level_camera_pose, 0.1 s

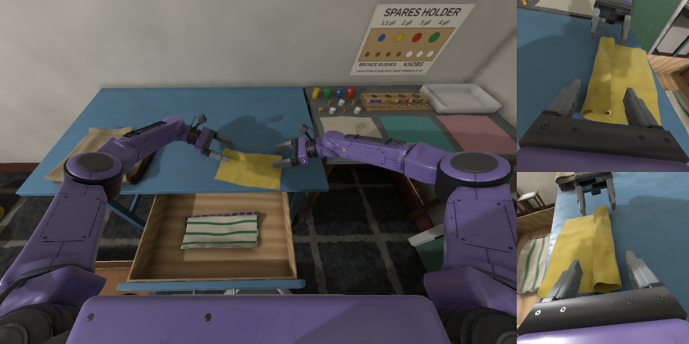R 71 563 469, -88 45 12, 13 0 99, 74. L -119 562 497, 88 45 -12, -14 0 -99, 74. Base. Head 0 55. Camera 1400, 0 82 57, 100 0 0
R518641367412545512513500599074 L470641374588545488486500401074 B500500500 E500500

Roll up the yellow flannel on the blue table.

R518643367412545512514500599071 L470643374588545487486500401074
